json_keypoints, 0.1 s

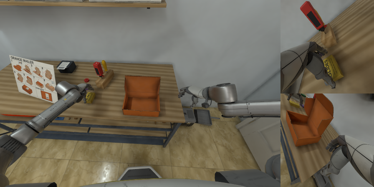R 517 -309 954, 7 3 -100, 88 47 8, 74, tips 11 6 134, 25 96 136, 6 96 135, -11 97 131. L 688 369 844, 5 -1 -100, -99 14 -5, 104, tips 9 10 133, 25 -112 135, 7 -113 136, -11 -113 131. Base. Head -3 50. Camera 132 -5 1504, 64 -3 -77, -5 -100 0
{"right": {"points": [508.5, -313.4, 1073.2, 475.4, -331.5, 949.9, 558.2, -287.0, 957.2], "thumb": [11.2, 5.8, 134.2], "index": [25.0, 96.2, 135.9], "middle": [6.4, 96.3, 135.3], "ring": [-11.4, 96.6, 131.3]}, "left": {"points": [681.2, 370.2, 964.2, 626.4, 377.4, 841.0, 748.7, 360.1, 847.7], "thumb": [8.7, 10.5, 132.9], "index": [24.7, -112.1, 135.0], "middle": [6.7, -113.0, 135.5], "ring": [-11.2, -113.4, 131.1]}, "base": [0.0, 0.0, 0.000], "head": [-0.051, 0.871]}

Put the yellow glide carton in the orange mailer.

{"right": {"points": [508.1, -313.2, 1073.4, 475.0, -331.3, 950.1, 557.8, -286.8, 957.4], "thumb": [10.9, 6.2, 134.4], "index": [25.0, 96.4, 135.9], "middle": [6.3, 96.9, 135.4], "ring": [-11.4, 96.7, 131.3]}, "left": {"points": [681.0, 370.4, 944.8, 626.4, 377.7, 821.5, 748.7, 360.4, 828.4], "thumb": [8.7, 9.8, 133.5], "index": [24.8, -111.8, 135.0], "middle": [6.6, -112.5, 135.5], "ring": [-11.1, -113.5, 131.1]}, "head": [-0.053, 0.871]}
